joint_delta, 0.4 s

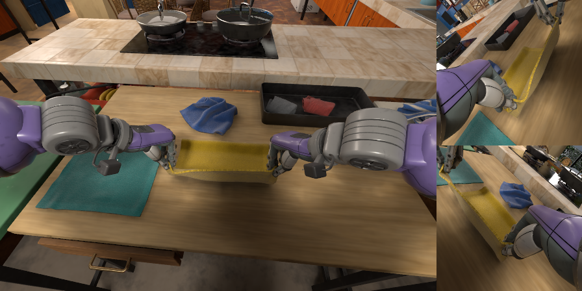R joints 94 66 -82 134 -130 58 -126, 428 -135 921, -4 10 -99, 92 40 0, 0, tips 15 40 125, 23 52 126, 5 51 126, -13 47 122. L joints 114 64 -104 126 62 -39 32, 447 124 920, 1 -9 -100, -74 67 -7, 0, tips 15 -41 126, 21 -54 127, 4 -51 127, -13 -47 122. Torso joints 426. Base. Head 0 49. Camera 166 0 1305, 66 0 -75, 0 -100 0

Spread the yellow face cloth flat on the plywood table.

R452511473538426490503500t503525489i497485494m500493497r500500500 L465519473543414503536500t503471489i499516494m501510495 T501 B500500500 E500500
